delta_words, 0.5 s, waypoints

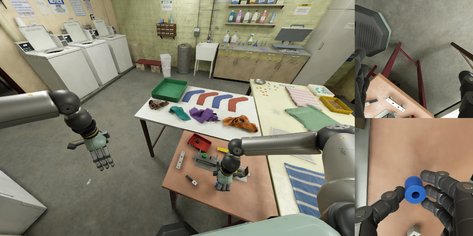R 245 748 241, 0 100 -7, -3 -7 -100, 23, tips 0 -20 144, 23 18 146, 0 21 146, -23 17 146. L -351 525 308, 0 100 1, -41 -1 91, 126, tips 0 76 145, 23 -74 147, 0 -74 147, -23 -74 147. Base. Camera 1657, 0 69 73, 100 0 0

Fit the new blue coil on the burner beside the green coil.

R left 17 up 109 away 115 cw 13 close 14t500503499i500500500m500494498r500500500 L right 0 B500500500
